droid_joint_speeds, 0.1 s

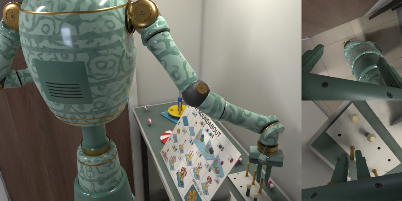R joints -32 33 57 48 67 -81 -48, -82 -684 78, -11 1 -99, 5 100 0, 16. L joints -11 37 -37 130 46 -105 -104, 236 198 177, 21 -3 -98, -12 -99 0, 110. Torso joints 555. Base. Camera -1016 -500 866, 86 21 -46, 22 -98 -4

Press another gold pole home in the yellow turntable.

[0.05, 0.03, -0.03, -0.13, -0.02, 0.08, -0.08, 0.85, 0.00, 0.00, 0.00, 0.00, 0.00, 0.00, 0.00, 0.00, 0.000, 0.000, 0.000, 0.00]
